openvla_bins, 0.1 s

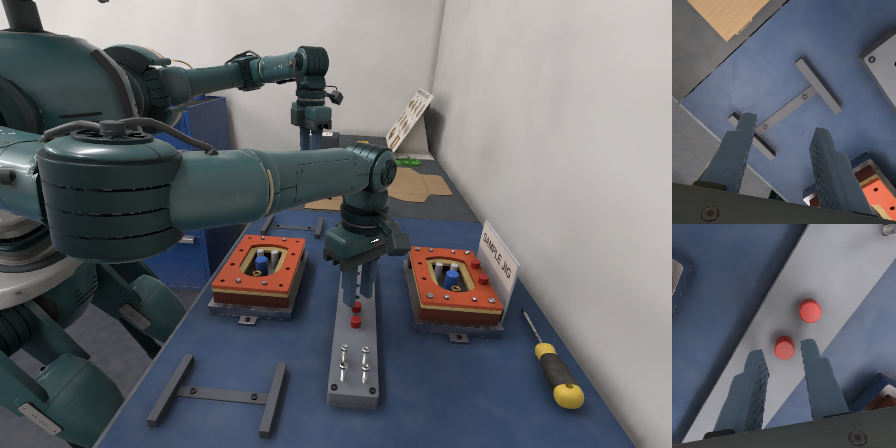R 35 112 565, -4 90 43, -76 25 -60, 27. L -62 -163 855, -4 90 43, 54 39 -75, 42. Base. Camera 1202, 4 -90 -43

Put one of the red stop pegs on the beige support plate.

128 132 130 128 128 128 62 128 128 128 128 128 128 97 128 128 128
